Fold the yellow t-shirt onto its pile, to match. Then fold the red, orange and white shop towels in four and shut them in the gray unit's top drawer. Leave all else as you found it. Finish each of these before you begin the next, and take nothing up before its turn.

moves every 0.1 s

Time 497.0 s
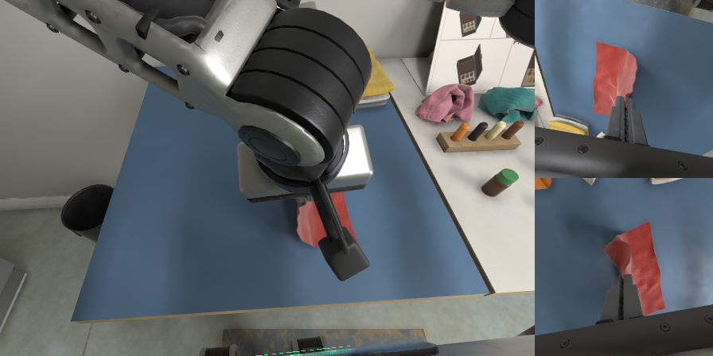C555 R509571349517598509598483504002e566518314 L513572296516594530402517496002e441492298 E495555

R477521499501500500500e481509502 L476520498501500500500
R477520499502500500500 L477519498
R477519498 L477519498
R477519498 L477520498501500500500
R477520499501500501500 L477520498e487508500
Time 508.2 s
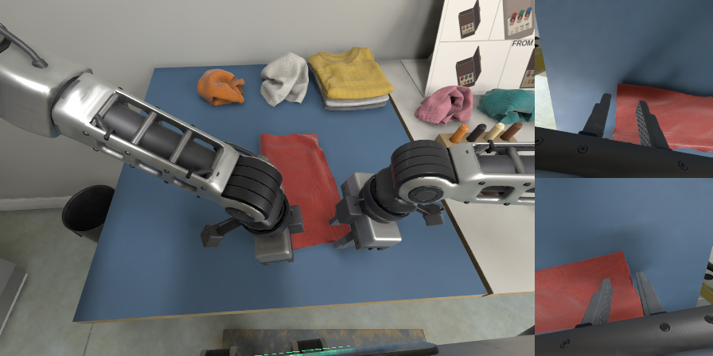C555 R534614300475597505507507400033e616543281 L510613296524597508493493599036e433528304 E495555

R500511500 L500511500
R500510500 L499510500
R500506500 L500506500
L500502500
hold
hold
R500502500
R500503500
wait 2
R500503501 L500501501
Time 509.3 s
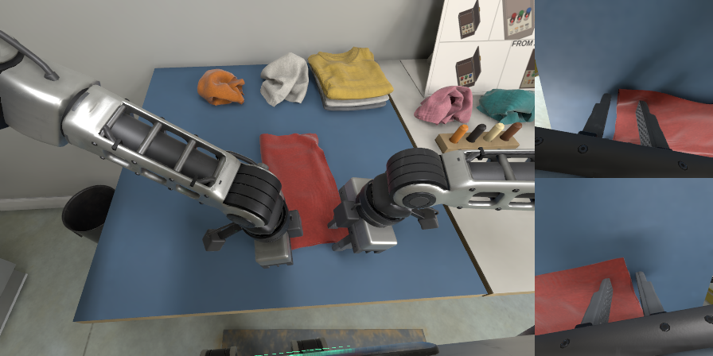C555 R534617300475597505507507400033e616545281 L510617296524597508493493600036e434531304 E495555

R500503502500500500496 L500501502500500500493
R500503503 L500501503
R500503506501500500493 L500501505500500500489
R500503507 L500501505
R500503504500501500494 L500500504501500500493
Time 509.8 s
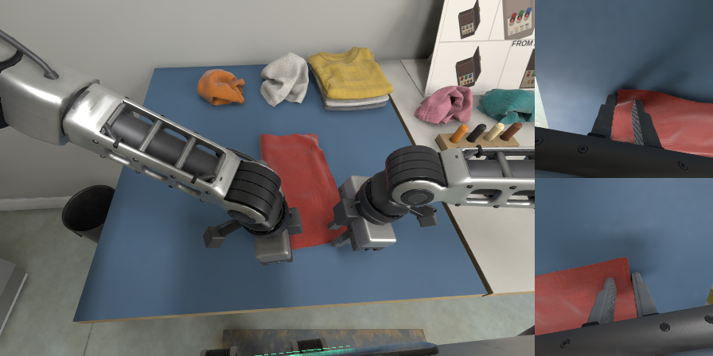C555 R534617301475597504508506400023e615545282 L510617297524597508493494600024e434531304 E495555

R500503504 L500500504
R500503503500500499494 L499501504500500501496
R500503504 L499501504
R501503504500500500496 L499501503500500500495
R501503504 L499501503
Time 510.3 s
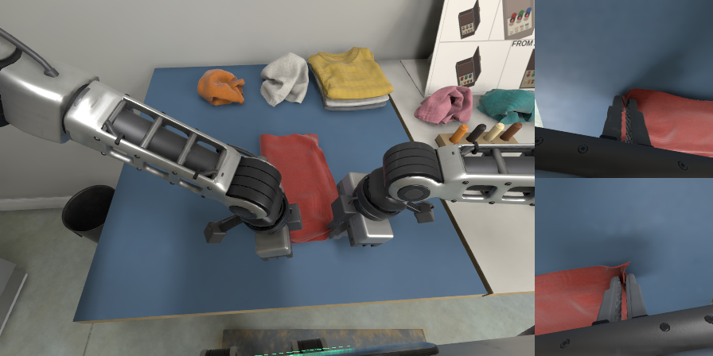C555 R533617303475597505507507401008e615545282 L510616299524597509493493599007e434530304 E495555

L500501502
R501503502
hold
R501503501500500499495 L499501501500500500495
hold
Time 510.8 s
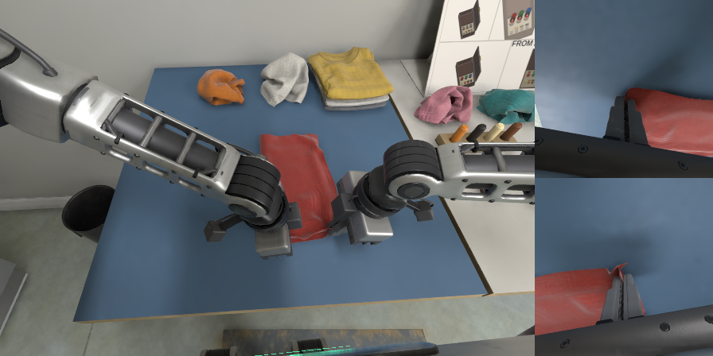C555 R533617304475597505507507401002e615545282 L510616299524597509493493599003e433530304 E495555

hold
hold
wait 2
R501495502 L499493502
R501486504 L499484504e499484501
R501480505e501497500 L499479505e499482501
